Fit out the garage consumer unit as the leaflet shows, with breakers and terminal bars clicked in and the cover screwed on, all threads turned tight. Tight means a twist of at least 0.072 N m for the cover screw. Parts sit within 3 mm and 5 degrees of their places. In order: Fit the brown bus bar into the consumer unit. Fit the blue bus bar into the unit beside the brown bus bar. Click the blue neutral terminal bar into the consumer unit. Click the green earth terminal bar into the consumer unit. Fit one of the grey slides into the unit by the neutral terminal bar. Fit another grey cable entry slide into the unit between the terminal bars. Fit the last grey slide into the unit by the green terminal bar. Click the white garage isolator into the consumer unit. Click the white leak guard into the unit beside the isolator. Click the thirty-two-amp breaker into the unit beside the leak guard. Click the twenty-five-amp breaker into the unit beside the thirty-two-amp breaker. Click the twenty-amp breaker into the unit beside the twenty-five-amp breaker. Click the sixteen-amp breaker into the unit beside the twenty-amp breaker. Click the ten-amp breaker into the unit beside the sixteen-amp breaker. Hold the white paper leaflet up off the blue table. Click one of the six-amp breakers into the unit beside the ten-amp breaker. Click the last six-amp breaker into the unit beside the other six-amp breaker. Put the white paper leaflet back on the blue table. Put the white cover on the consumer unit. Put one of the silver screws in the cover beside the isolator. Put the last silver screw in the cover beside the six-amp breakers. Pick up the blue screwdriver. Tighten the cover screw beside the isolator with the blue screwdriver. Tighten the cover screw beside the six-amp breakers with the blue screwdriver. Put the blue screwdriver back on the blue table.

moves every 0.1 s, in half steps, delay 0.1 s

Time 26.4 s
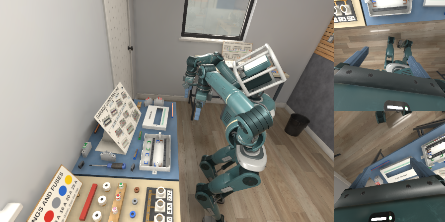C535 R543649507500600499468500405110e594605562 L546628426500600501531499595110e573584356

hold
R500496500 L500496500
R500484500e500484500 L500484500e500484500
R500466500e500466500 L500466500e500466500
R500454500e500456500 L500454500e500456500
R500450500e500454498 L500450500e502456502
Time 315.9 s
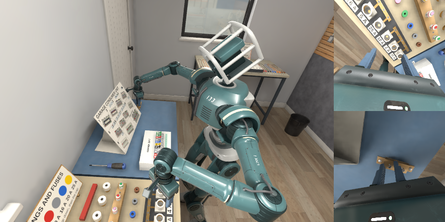C535 R453708552500600501452500588023e523628564 L503667335499600501435498576070e574620308

hold
hold
hold
hold
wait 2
R500484500
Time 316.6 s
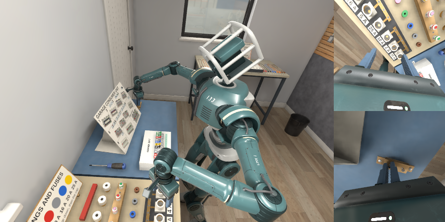C535 R453708552500600501452500588008e523628564 L503667335499600501435498576070e574620308

R500466498
R501442496
R503424491500498500500
R508408472500494500500
R515404451500490500500
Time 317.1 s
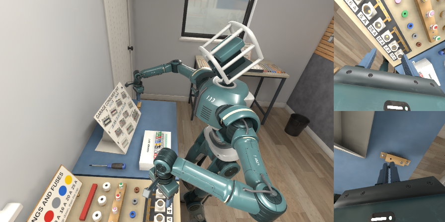C535 R454688547500600500449499586008e526623567 L503667335499600501435498576070e574620308

R523414426500486498500
R528434409500482498500
R529458396500478500500
R532476390500478498500
R533490388500478498500e467494483
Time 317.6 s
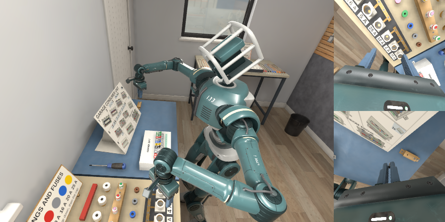C535 R461674523500600501436500577008e523621565 L503667335499600501435498576070e574620308

R533498386500478500500
R533500386500478500500
R533502386500478498500
R533502384498476498500
R533502384498476500500
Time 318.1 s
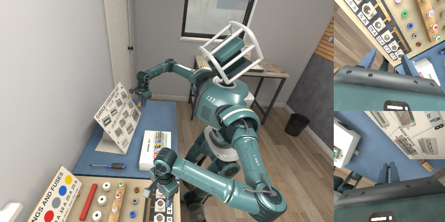C535 R471674491501600501421500561008e510621555 L503667335499600501435498576070e574620308

R533500386498478500500e439498434
R533500386500478500500e438492427
R533500384500478500500e440496414
R533500384500478500500
R533500386498478500500
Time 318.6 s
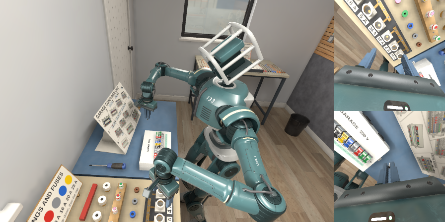C535 R480674459500600501409500542008e493620533 L503667335498600501435498576070e574621308

R535500385498476498500
R533500386498476498500
R533500384498478500500
R535504383500478500500
R533508386500478500500
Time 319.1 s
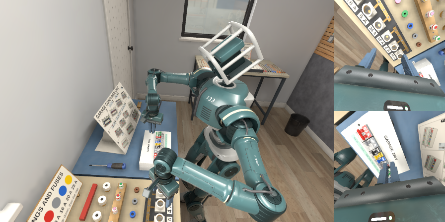C535 R490675427501600501402501521008e485621502 L503667335499600501435498576070e574621308

R532518390498478500500
R532528394498478500500
R525542413498482500500
R519552436498488500500
R509548464498494500500
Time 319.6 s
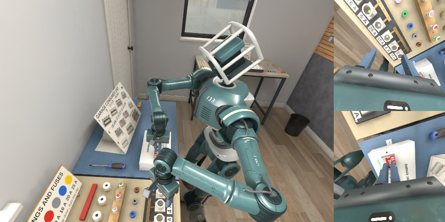C535 R499685401501600501400501503008e489626476 L503667335499600501435498576070e574621308

R502538486500496500500
R500520498
R500506500
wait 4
R500500502
hold
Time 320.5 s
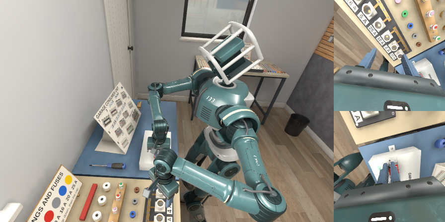C535 R499689400501600501400501502008e490628474 L503667335499600501435498576070e574621308

hold
hold
R500508498
R499516496
R499516496
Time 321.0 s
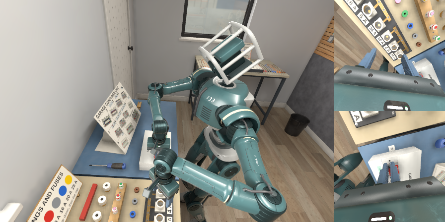C535 R499691399501600501400501502008e490629474 L503667335499600501435498576070e574621308

R500512498
R500514500
R500516502
hold
R498502500
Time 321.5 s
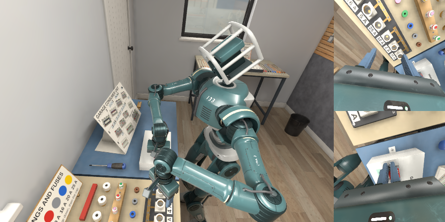C535 R499694399501600501400501502008e490631474 L503667335499600501435498576070e574621308

hold
R500500500
R502502500
R500508500
R500514500
R500512500
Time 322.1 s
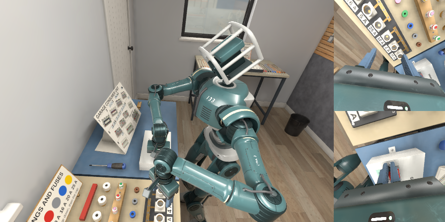C535 R499695399501600501400501502008e491632473 L503667335499600501435498576070e574621308

R500508500500500500510
R500504500500500500508
hold
hold
R500498500
